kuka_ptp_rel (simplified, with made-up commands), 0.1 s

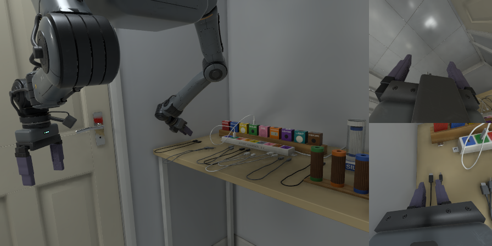R joints 12 38 -42 66 18 -81 -71, 411 -560 63, -4 -77 -64, -100 6 -1, 27. L joints -49 5 -7 134 15 -85 23, 160 241 143, 0 0 -100, 50 -87 0, 94. Torso joints 669. Base. Camera -570 451 375, 69 -70 -18, -72 -70 -6

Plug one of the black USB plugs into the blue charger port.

R: PTP_REL {A1 1.80, A2 -1.96, A3 -1.80, A4 -4.79, A5 0.07, A6 1.15, A7 1.15}
L: PTP_REL {A1 0.04, A2 -0.05, A3 0.07, A4 -0.01, A5 -0.01, A6 -0.03, A7 -0.07}
